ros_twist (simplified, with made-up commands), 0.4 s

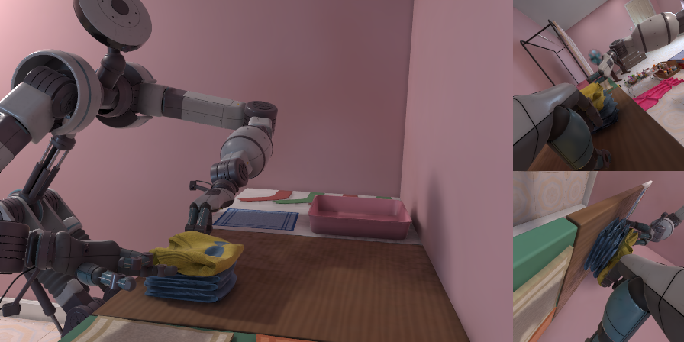R 606 -654 90, 99 -9 -8, 8 99 -14, 83, tips 21 -14 152, 22 125 154, 8 55 93. L 571 -327 41, 2 -41 -91, -6 91 -41, 46, tips 21 -25 153, 30 -91 154, 6 -91 154. Base. Camera 995 -1433 401, -25 96 -14, 97 26 3

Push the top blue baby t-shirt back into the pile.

right_twist: {linear: {x: -0.025, y: -0.013, z: 0.020}, angular: {x: 0.00, y: 0.00, z: 0.00}}
right_gripper: {position: 0.083}
right_thumb: {thumb_x: 0.000, thumb_y: 0.000, thumb_z: 0.000}
right_index: {index_x: 0.000, index_y: 0.000, index_z: 0.000}
right_middle: {middle_x: 0.000, middle_y: 0.000, middle_z: 0.000}
left_twist: {linear: {x: -0.009, y: 0.060, z: 0.037}, angular: {x: 0.15, y: 0.02, z: 0.36}}
left_gripper: {position: 0.055}
left_thumb: {thumb_x: 0.000, thumb_y: 0.008, thumb_z: 0.000}
left_index: {index_x: 0.000, index_y: -0.007, index_z: 0.000}
left_middle: {middle_x: 0.000, middle_y: -0.007, middle_z: 0.000}
cmd_vel: {linear: {x: 0.000, y: 0.000}, angular: {z: 0.000}}
